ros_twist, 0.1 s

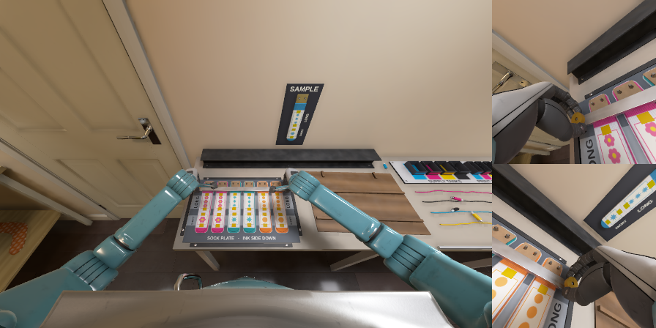R 484 -172 34, 5 0 -100, 98 -19 5, 18, tips 15 30 124, 24 61 125, 6 65 125. L 484 208 34, 4 2 -100, -94 -33 -5, 18, tips 16 -29 124, 24 -62 125, 6 -63 125. Base. Head 0 50. Camera 110 0 628, 64 0 -77, 0 -100 0

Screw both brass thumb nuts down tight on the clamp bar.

right_twist: {linear: {x: 0.000, y: 0.000, z: 0.000}, angular: {x: 0.02, y: 0.01, z: -1.98}}
right_gripper: {position: 0.003}
right_thumb: {thumb_x: 0.011, thumb_y: 0.012, thumb_z: 0.001}
right_index: {index_x: 0.000, index_y: 0.000, index_z: 0.000}
right_middle: {middle_x: 0.008, middle_y: -0.010, middle_z: 0.001}
left_twist: {linear: {x: -0.003, y: -0.001, z: -0.001}, angular: {x: -0.02, y: 0.01, z: -1.95}}
left_gripper: {position: 0.003}
left_thumb: {thumb_x: 0.000, thumb_y: 0.000, thumb_z: 0.000}
left_index: {index_x: 0.000, index_y: 0.000, index_z: 0.000}
left_middle: {middle_x: 0.000, middle_y: 0.000, middle_z: 0.000}
cmd_vel: {linear: {x: 0.000, y: 0.000}, angular: {z: 0.00}}
head: {pan: 0.00, tilt: 0.00}
